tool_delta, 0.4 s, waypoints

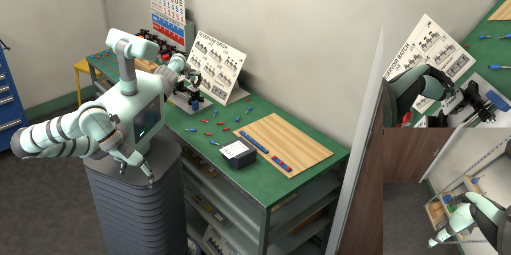R -183 779 812, 0 100 0, 88 0 -47, 81, tips 13 -10 103, 18 89 104, 3 90 105. L -27 1149 1888, 1 100 5, -78 4 -63, 3, tips 13 -32 105, 20 -48 105, 6 -47 105. Base. Camera 1284, -3 60 80, 100 4 0

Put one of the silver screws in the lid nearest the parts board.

R500500500500500500500 L501500503503499499497t500499500i500501500m500501500 B499500500
